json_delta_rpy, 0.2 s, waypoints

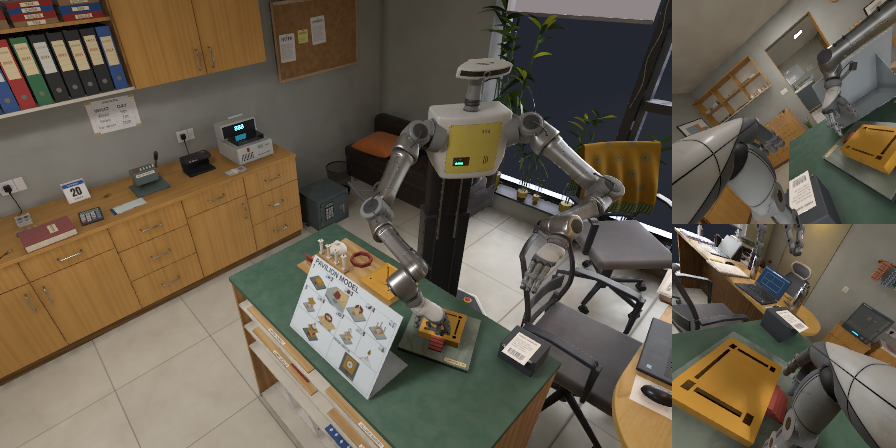R 723 -296 87, -10 7 -99, 51 86 0, 73, tips 10 -2 134, 21 104 136, 4 70 126, -11 43 72. L 697 29 232, 28 -31 -91, -62 67 -42, 104, tips 9 10 133, 25 -112 135, 6 -113 135, -11 -113 131. Base. Camera 1665 -641 1183, -83 3 -56, 7 100 -5

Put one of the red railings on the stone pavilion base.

{"right": {"position": {"x": -0.1, "y": 0.0, "z": 0.1}, "grip": 1.00, "thumb": {"thumb_x": -0.8, "thumb_y": -7.6, "thumb_z": -1.6}, "index": {"index_x": 4.0, "index_y": 7.8, "index_z": -1.4}, "middle": {"middle_x": 3.0, "middle_y": 39.0, "middle_z": 9.0}, "ring": {"ring_x": 0.0, "ring_y": 0.0, "ring_z": -0.8}}, "left": {"position": {"x": 0.1, "y": 0.0, "z": -0.1}, "thumb": {"thumb_x": 0.0, "thumb_y": -0.1, "thumb_z": 0.0}, "index": {"index_x": 0.1, "index_y": -0.1, "index_z": 0.0}, "middle": {"middle_x": 0.0, "middle_y": 0.1, "middle_z": 0.0}}, "base": {"forward": -0.1, "left": 0.0, "turn_left": 0.0}}
